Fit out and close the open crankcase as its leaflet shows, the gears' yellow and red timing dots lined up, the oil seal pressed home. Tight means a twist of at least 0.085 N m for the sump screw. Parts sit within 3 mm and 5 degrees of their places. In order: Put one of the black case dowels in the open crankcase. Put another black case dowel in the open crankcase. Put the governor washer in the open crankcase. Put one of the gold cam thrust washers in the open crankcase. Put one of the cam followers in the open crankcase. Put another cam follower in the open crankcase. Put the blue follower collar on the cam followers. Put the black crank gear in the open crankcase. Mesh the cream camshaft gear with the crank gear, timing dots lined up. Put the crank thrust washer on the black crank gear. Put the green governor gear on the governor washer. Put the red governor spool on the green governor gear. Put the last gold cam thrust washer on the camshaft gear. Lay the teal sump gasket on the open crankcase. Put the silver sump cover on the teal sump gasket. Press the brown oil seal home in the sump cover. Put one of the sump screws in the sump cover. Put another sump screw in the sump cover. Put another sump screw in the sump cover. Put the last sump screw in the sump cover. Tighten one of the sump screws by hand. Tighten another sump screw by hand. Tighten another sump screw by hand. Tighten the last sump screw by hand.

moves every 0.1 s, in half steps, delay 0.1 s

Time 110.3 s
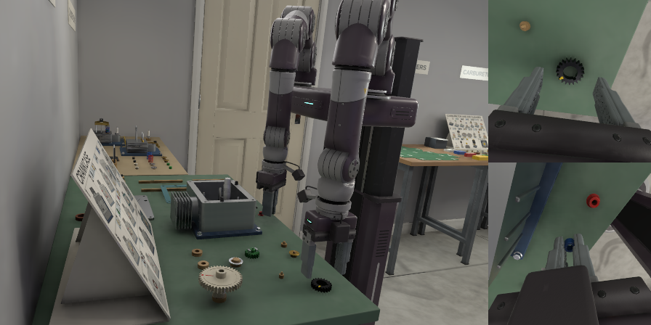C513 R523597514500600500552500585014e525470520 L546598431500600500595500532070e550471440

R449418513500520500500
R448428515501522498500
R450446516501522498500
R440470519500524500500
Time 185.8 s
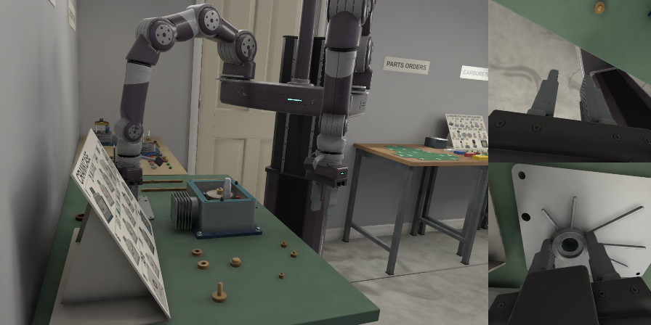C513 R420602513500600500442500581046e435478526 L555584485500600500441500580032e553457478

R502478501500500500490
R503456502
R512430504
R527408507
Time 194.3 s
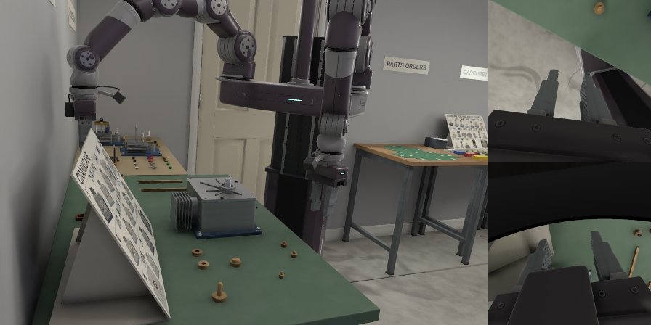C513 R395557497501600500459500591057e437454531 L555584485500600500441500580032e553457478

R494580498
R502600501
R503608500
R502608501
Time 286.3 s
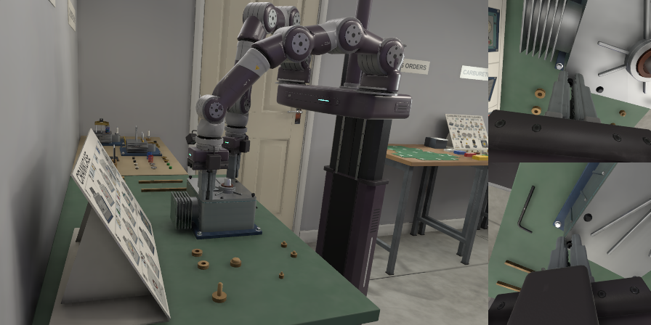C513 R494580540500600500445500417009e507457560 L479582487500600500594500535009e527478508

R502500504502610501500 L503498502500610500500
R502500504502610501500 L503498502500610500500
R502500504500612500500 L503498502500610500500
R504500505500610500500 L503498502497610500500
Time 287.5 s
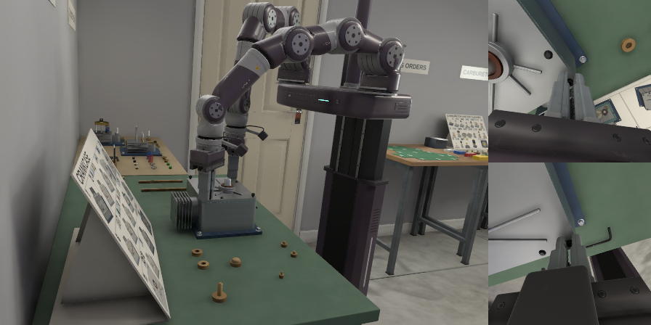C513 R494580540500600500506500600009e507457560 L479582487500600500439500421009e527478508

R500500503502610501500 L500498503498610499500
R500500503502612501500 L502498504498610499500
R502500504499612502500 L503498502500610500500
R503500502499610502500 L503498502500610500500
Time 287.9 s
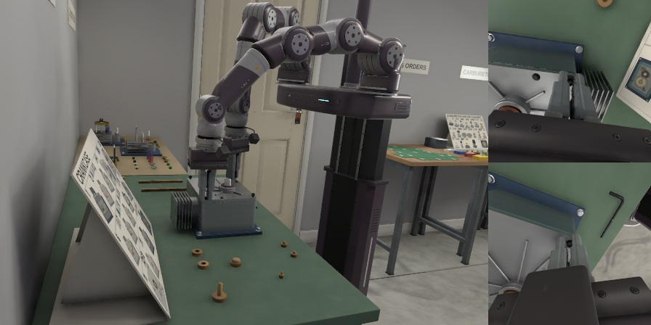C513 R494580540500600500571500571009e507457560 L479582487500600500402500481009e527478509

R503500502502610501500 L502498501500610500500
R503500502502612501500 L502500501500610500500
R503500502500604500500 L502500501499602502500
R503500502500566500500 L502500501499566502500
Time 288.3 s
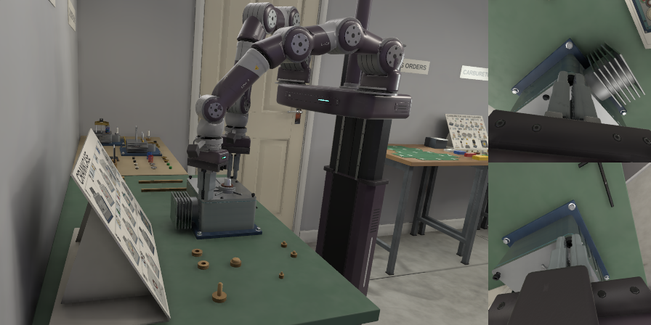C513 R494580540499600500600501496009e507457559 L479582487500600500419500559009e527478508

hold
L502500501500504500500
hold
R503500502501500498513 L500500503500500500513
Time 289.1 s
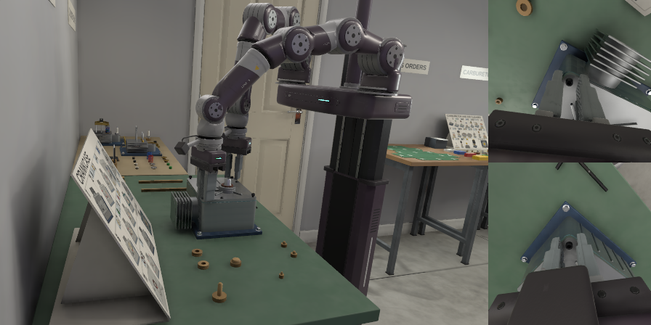C513 R494580540500600501594500467022e507457559 L479582487500600500440500580022e527478509

R498484499 L503482502
R496472499497496500503 L506466502500496500506
R483472496497488500500 L517466504500490500500
R468480490500482500500 L531476505500482500500
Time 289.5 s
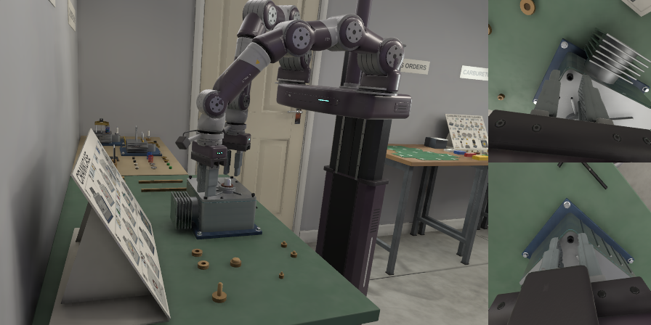C513 R493576540500600500595500469025e507455560 L479578487500600500438500579028e527474509

R453488484500474500500 L543488506500472500500
R444492482500468500500 L551496507500466500500
R441490480500466500500 L555498509500464500500
R439490479500466500500 L557496509500464500500
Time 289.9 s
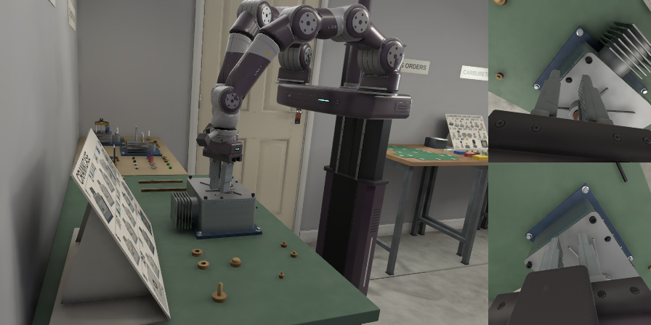C513 R483574536500600500599500489025e503455562 L489576489499600500423500564028e530466508

R439492479500466500500 L559496510501464498500
R441492480499466502500 L557498509501464498500
R447492482499470502500 L556498508500464500500
R454494485499474502500 L557498509500464500500
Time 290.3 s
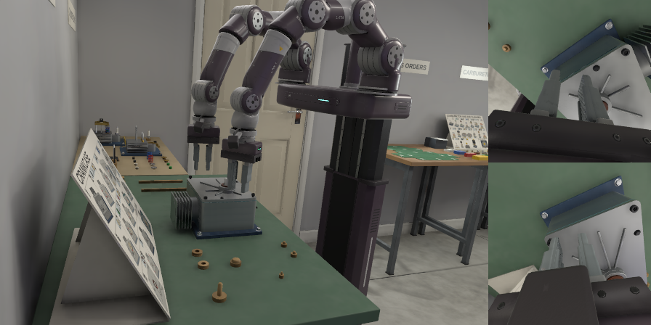C513 R469572531500600500599500515025e497459563 L501575490499600500408499540028e534459507

R468502490499482502500 L556498508501466498500
R482508495499482502500 L553498508501468498500
R494506498500450500500 L541498507501474498500
R500502500500410500500 L528498505500474500500
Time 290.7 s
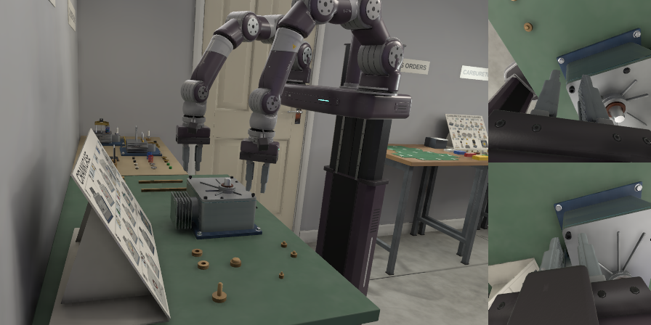C513 R463573529500600500591499541025e494464563 L513575492499600500401499514028e539453506

R502498501497392500500 L515498503498444499500
R502498501498388499500 L506498502500410500500
R500498503500390500500 L503498502501394498500
R502498501500390500500 L502498501501390498500
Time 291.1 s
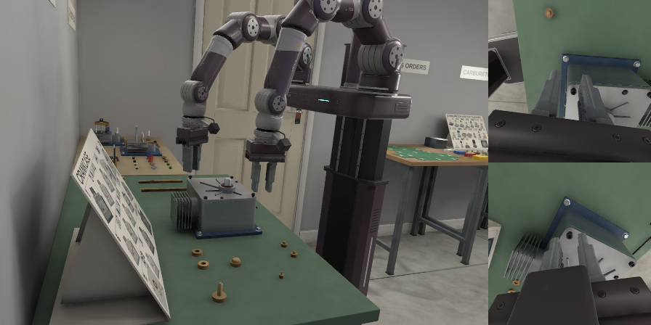C513 R463573528500600500542500591025e494464563 L515575492499600500406499467028e540453506

R502498501498388499500 L500498503500388500500
R502498501498388499500 L500498503500388500500
R500498503500390500500 L502498501500388500500
R500498503500388500500 L502498501500388500500
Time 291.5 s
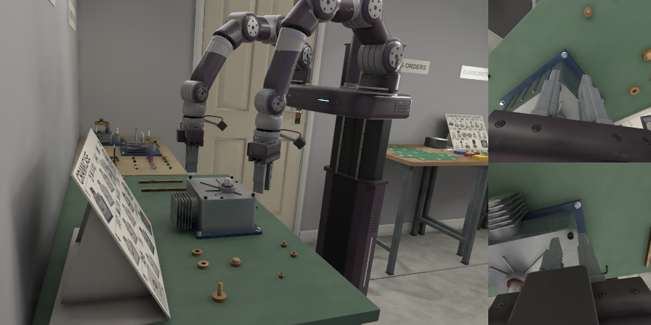C513 R463573528500600500461500592025e494464563 L515575492500600500462500407028e540453506

R502498501498388499500 L502498501500388500500
R503498502498390499500 L500498503500390500500
R502498501500390500500 L500498503500390500500
R502498501500390500500 L502498501500390500500
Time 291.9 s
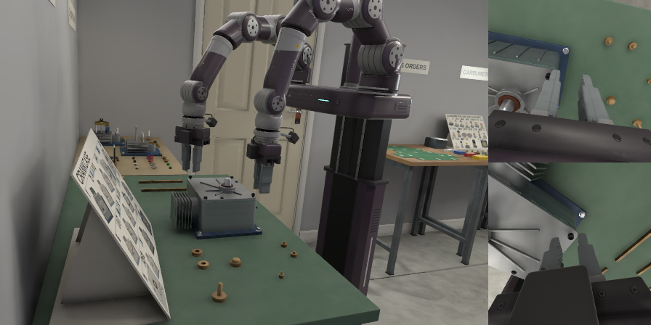C513 R463573528500600500405500532025e494464563 L515575492500600500543500410028e539453506

R502498501500388500500 L502498501500388500500
R502498504500388500500 L502498501500388500500
R502498504498388499500 L502498501499390502500
R502498501498388499500 L502498501499388502500
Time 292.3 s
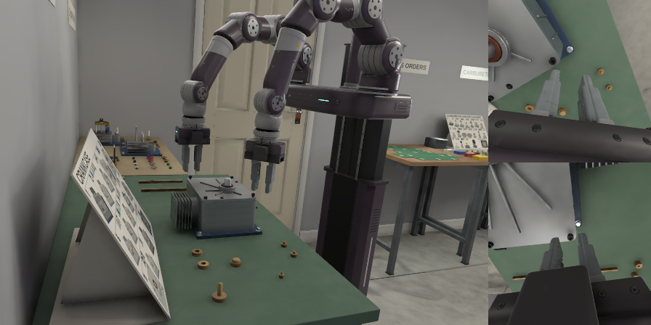C513 R463573529500600500418501442025e494464563 L515575492500600500598500482028e539453506

R502498501497390500500 L500498503502388501500
R502500501499390502500 L500498503502390501500
R500498503500388500500 L502498501500390500500
R502498501500390500500 L502498501500390500500
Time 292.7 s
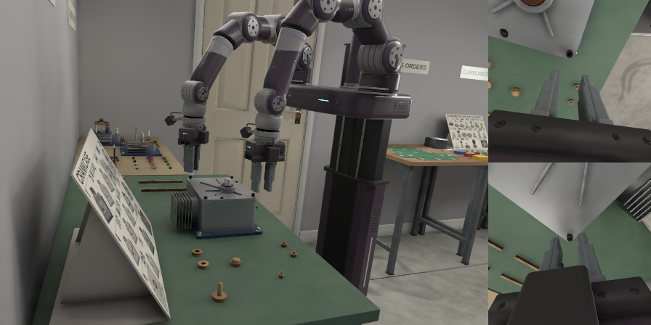C513 R463573528500600500478500403025e494464563 L515575492500600500585500552028e540453506

R502498501498390499500 L502498501500388500500
R502498501498396499500 L502498501500388500500
R500498503500434500500 L502498501500388500500
L500500503500396500500
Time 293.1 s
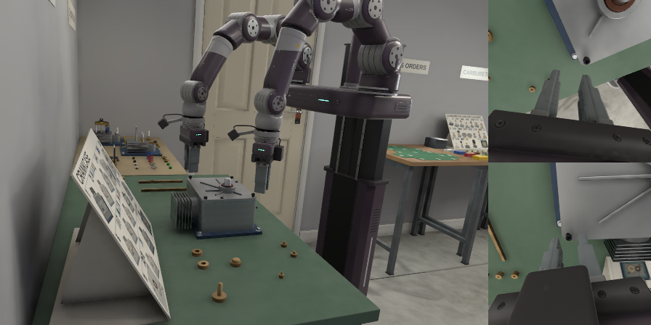C513 R463573528500600500554500416025e494464563 L515575492500600500508500600028e540453506

L500500503500436500500
R502498501500500500500 L502498501500478500500
hold
hold
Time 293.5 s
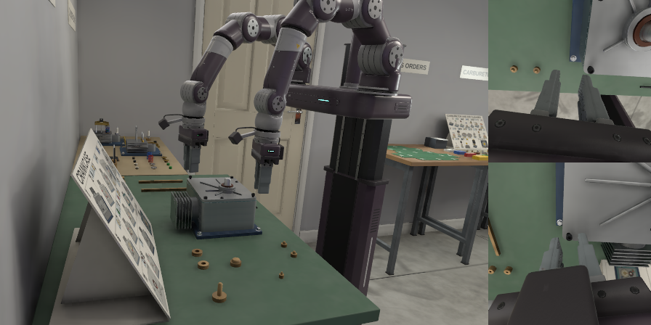C513 R463573528500600501556500417025e494465563 L515575492500600501478499598028e539453506

R500508503499500502495 L491490516499500502496
R500518503 L484486530
R500522503 L481496533
R500520503 L482510529
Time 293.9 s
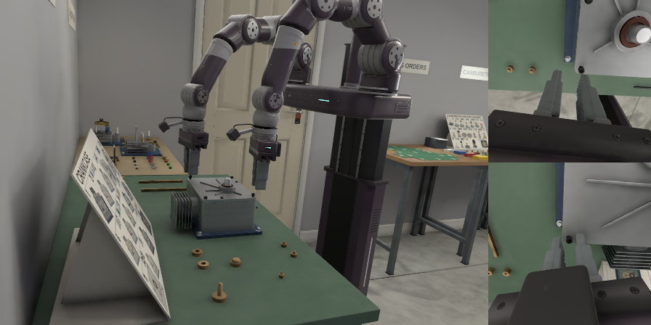C513 R463576529500600500556500417020e494466563 L513573496499600500478500598024e539452508

R502514501 L490510517
R502508501 L497502508
L502498501500500500500
hold
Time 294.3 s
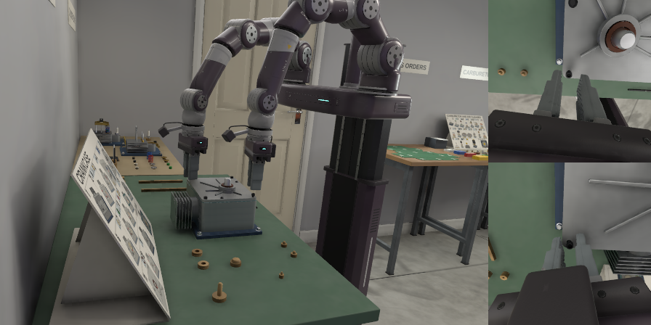C513 R463579529500600500556500417020e494469563 L510575499500600500478500598024e537453511

hold
hold
R502500501 L500510503500500500496
L500522503
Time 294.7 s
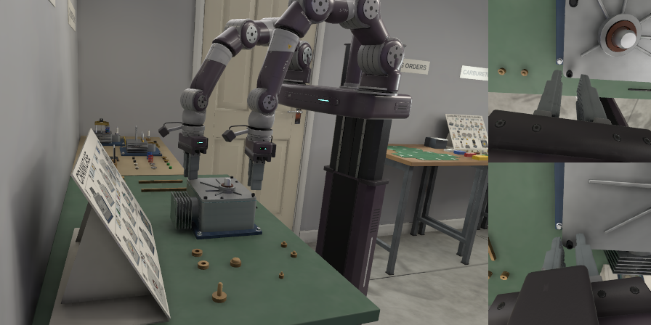C513 R463579529500600500556500417020e494469563 L510575499500600500478500598022e537453511

R502498501 L500524500
L502520501
L502512501
L503508502
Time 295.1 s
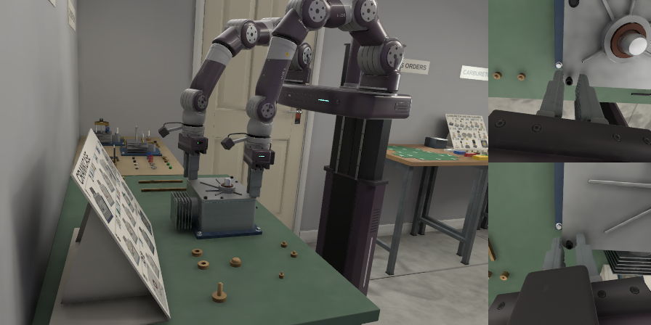C513 R463579528500600500556500417020e494469562 L510581499500600500478500598020e535458510

hold
hold
hold
R502498501500500500480 L502498501500500500480
hold
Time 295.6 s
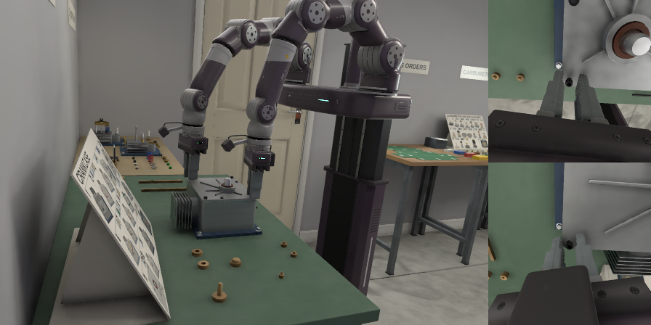C513 R463579529500600500556500417020e494469562 L510581499500600500478500598020e535459510

R502498501
L500498503
R502498501498526499500 L500498503500526500500
R502498501500570500500 L500498503500570500500
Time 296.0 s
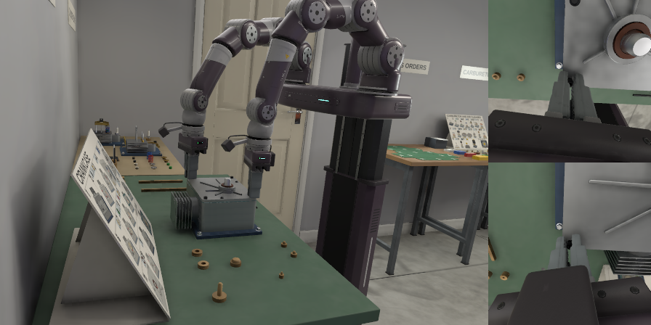C513 R463579529500600500556500417009e494469563 L510581498500600500478500598008e535459510

R502500501500600500500 L500500503500600500500
R502500501500608500500 L500500503500610500500
R502500501500610500500 L500500503500612500500
R502500501500610500500 L500500503500610500500
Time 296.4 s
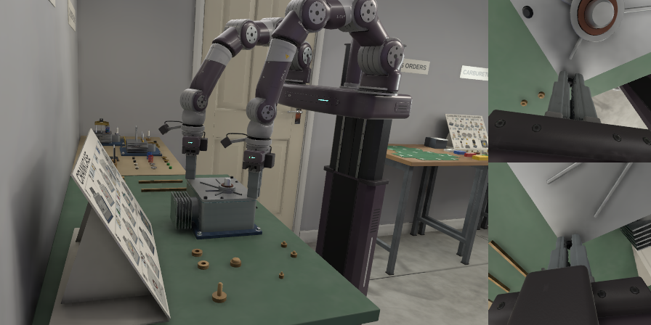C513 R463579529500600500494500400009e493470563 L510581498500600500542500591008e535459510

R502500501500610500500 L500502503500612500500
R502500501500608500500 L502502504500612500500
R502502501500610500500 L502502504500612500500
R502502501500610500500 L502502504500612500500
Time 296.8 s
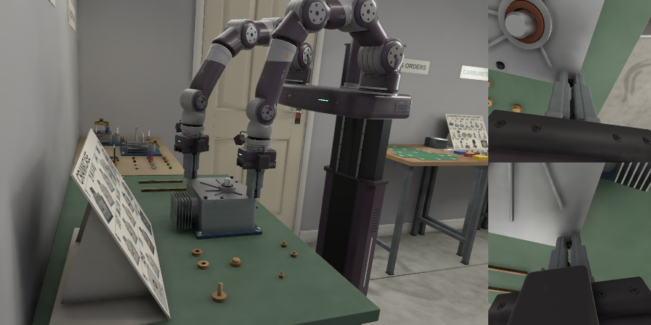C513 R463579529500600500422500437009e493470563 L510581498500600500595500530008e535459510

R502502501500610500500 L502502504500612500500
R502502501500610500500 L502502504500610500500
R502502501500610500500 L502502504500610500500
R503502502500610500500 L502502504500612500500
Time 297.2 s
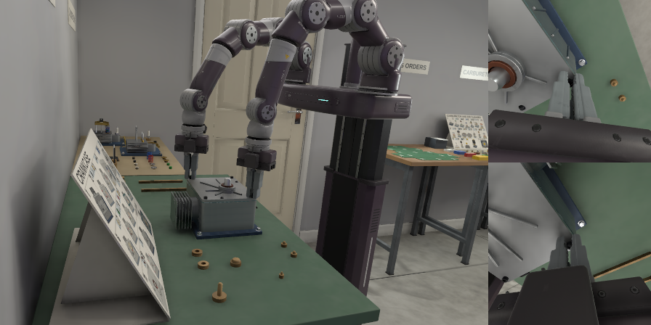C513 R463579529500600500401500515009e493470563 L510582498499600500587500450008e535459510

R503502502500610500500 L502502504501612498500
R503502502501610498500 L502502504498610499500
R503502502501610498500 L502502504500612500500
R503502502500610500500 L503502502500612500500
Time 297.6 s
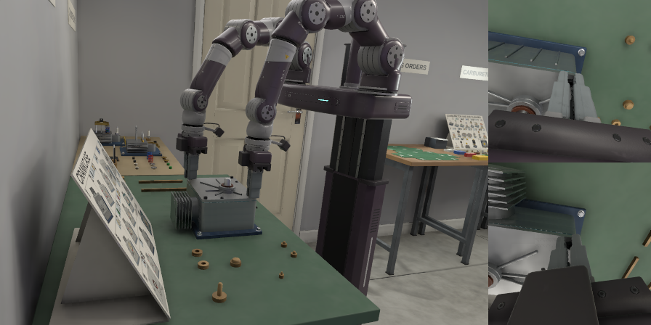C513 R462579529500600500453500588009e493470563 L510582498500600500511500401008e535459510

R503502502500610500500 L503502502500612500500
R503502502500608500500 L503502502498610499500
R503502502500610500500 L503502502498612499500
R502502501500610500500 L503502502500612500500
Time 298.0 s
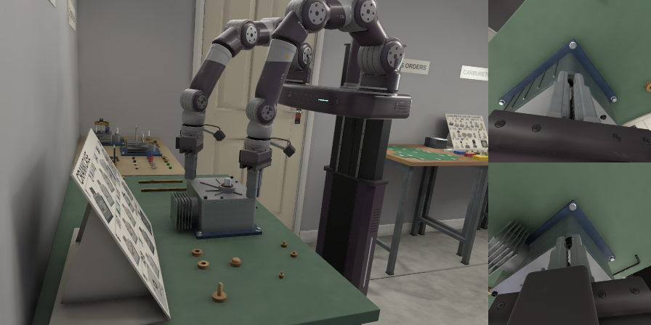C513 R462579529500600500523500597009e493470563 L510582499500600500442500418008e535459510

R502502501500610500500 L503502502500612500500
R502502501500610500500 L503504502500612500500
R502502501500610500500 L502504501500612500500
R502502501500610500500 L502504501500612500500
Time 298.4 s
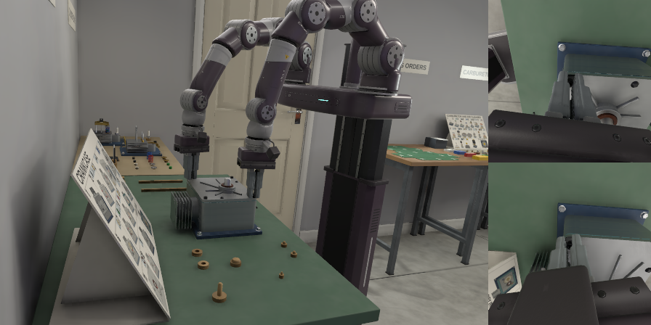C513 R462579529500600500587500549009e493470563 L510582499500600500401500488008e535459510

R502502501501610498500 L502504501500612500500
R502502501501610498500 L502504501500610500500
R502502501500586500500 L502504501500586500500
R502502501500542500500 L502504501500542500500
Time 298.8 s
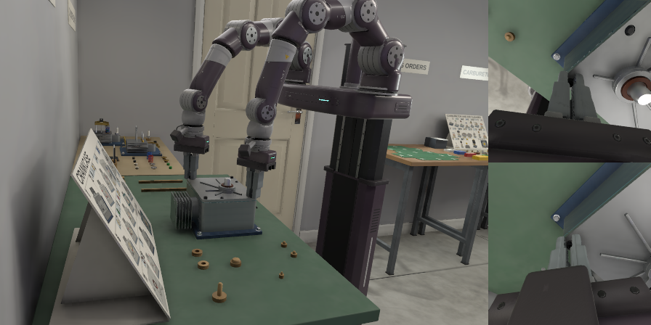C513 R463579529500600500595500468009e493470563 L510582499500600500424500565008e535459510

hold
hold
R502502501500498500510 L500504503500500500510
R502502501500498500508 L500504503500500500509
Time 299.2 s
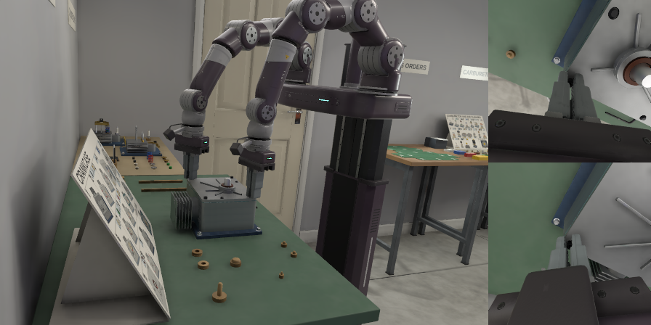C513 R463579529500600500587500451009e493470563 L510582499500600500437500578008e535459510

hold
hold
R502498501500492500500 L502504501500492500500
R502498501500454500500 L502504501500454500500
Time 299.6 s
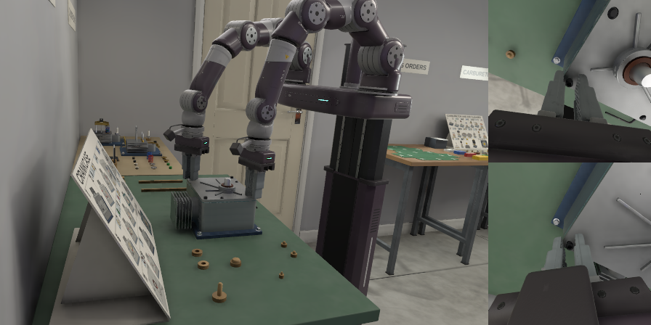C513 R463580529500600500587500451017e493470563 L510582499500600500438500578018e535459510

R502498501500414500500 L502504501500412500500
R502498501500394500500 L502502501500392500500
R502498501500390500500 L502502501500388500500
R502498501498390499500 L503502502500390500500
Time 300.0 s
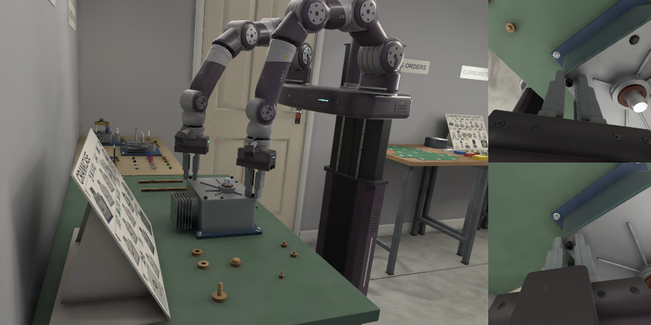C513 R463580529500600500600500503017e494470563 L510582499500600500406500535018e535459510

R502498501498390499500 L502502504500390500500
R502498501498390499500 L503502502500390500500
R502498501500392500500e495498497 L502502501500390500500e500506500
R499498502500390500500 L500502500500390500500
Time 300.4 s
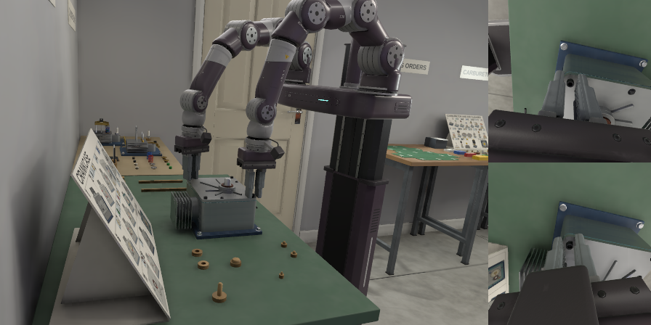C513 R463580529500600500565500576017e494470563 L511582499500600500411500455018e535459510

R500500503498390499500 L499502502500390500500
R500500503498390499500 L499502502500390500500
R502498501500390500500 L500502503500390500500
R502498501500390500500 L503500502500390500500
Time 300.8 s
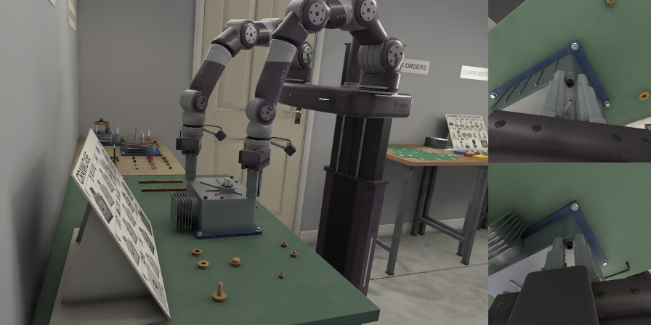C513 R463580529500600500488500599017e493470562 L510582499500600500473500404017e535459510

R503498500500390500500 L503500500500390500500
R502498501500392500500 L503500500500390500500
R502498501500390500500 L502500501500390500500
R502498501498390499500 L502500501500390500500
